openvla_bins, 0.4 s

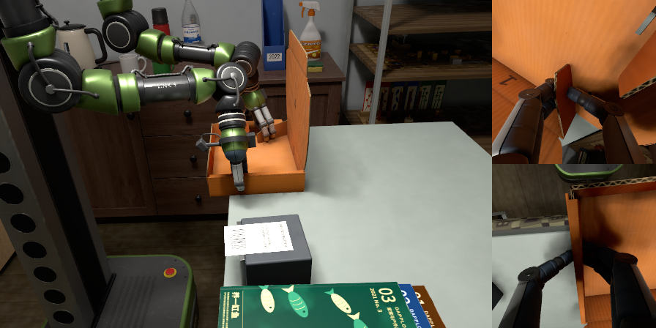R -13 49 894, 11 83 54, -3 -54 84, 8, tips 0 -7 142, 12 18 146, -12 18 146. L 63 -87 1144, 37 91 19, -27 -9 96, 0, tips 0 -2 139, 12 -14 149, -12 -12 148. Base. Camera 526, -4 -86 -51

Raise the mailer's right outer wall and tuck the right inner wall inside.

128 129 126 138 128 127 0 128 127 129 128 127 128 128 127 128 128 128 128 128 128 128 0 128 128 128 128 128 128 128 128 128 128 128 128
